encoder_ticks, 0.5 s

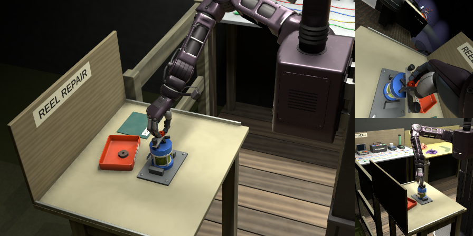R joints 107 25 -139 107 56 -13 50, 473 -11 132, 0 0 -100, 51 86 0, 14, tips 13 26 105, 20 52 106, 5 53 105, -9 33 55, -18 33 50. Torso joints 755. Base. Camera -98 1067 1075, 35 -73 -59, -92 -39 -6
3261,2332,471,3266,2680,1895,2615,14,13,26,105,20,52,106,5,53,105,-9,33,55,-18,33,50,755,0,0,2048

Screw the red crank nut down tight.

3190,2389,584,3294,2642,1759,2649,0,13,36,102,19,45,104,5,50,104,-9,33,54,-18,33,49,755,0,0,2048
